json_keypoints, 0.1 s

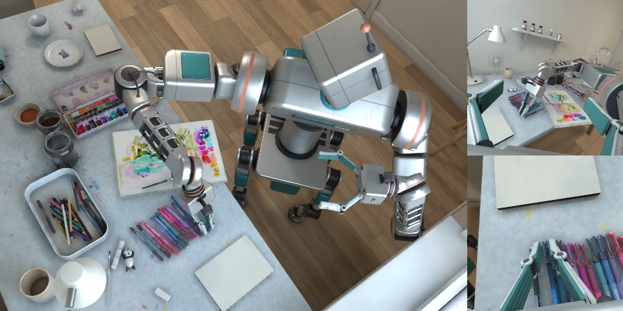R 591 -294 21, 25 34 -91, 81 -59 0, 15. L 487 -19 320, 12 -99 -7, -99 -12 -1, 144. Camera 1059 -284 1318, -50 2 -86, -19 97 13
{"right": {"points": [561.2, -334.9, 129.9, 576.3, -283.8, 21.0, 605.0, -304.6, 21.0]}, "left": {"points": [472.8, 99.8, 328.1, 405.7, -28.8, 318.9, 568.5, -9.3, 320.8]}}

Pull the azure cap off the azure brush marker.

{"right": {"points": [561.2, -334.9, 129.2, 582.3, -289.0, 19.9, 598.8, -300.9, 20.0]}, "left": {"points": [472.7, 99.5, 328.3, 405.6, -29.1, 319.0, 568.4, -9.7, 321.0]}}
